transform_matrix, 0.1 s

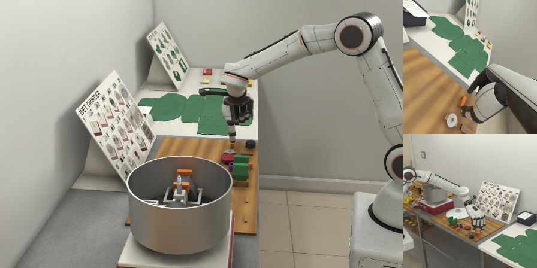R 620 -320 842, -7 -1 -100, 24 -97 0, 24, tips 21 35 177, 22 98 179, 9 61 105, -14 57 94, -31 56 84. Base. Camera 266 1207 1541, 27 -87 -41, -95 -30 1
matrix: 0.968 0.241 -0.069 0.620 0.241 -0.970 -0.013 -0.320 -0.070 -0.004 -0.998 0.842; gripper: 0.024; thumb: 0.021 0.035 0.177; index: 0.022 0.098 0.179; middle: 0.009 0.061 0.105; ring: -0.014 0.057 0.094; little: -0.031 0.056 0.084
base: 0.000 0.000 0.000

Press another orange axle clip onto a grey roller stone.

matrix: 0.968 0.241 -0.069 0.619 0.241 -0.970 -0.013 -0.320 -0.070 -0.004 -0.998 0.842; thumb: 0.021 0.034 0.177; index: 0.022 0.099 0.178; middle: 0.009 0.062 0.105; little: -0.030 0.056 0.084
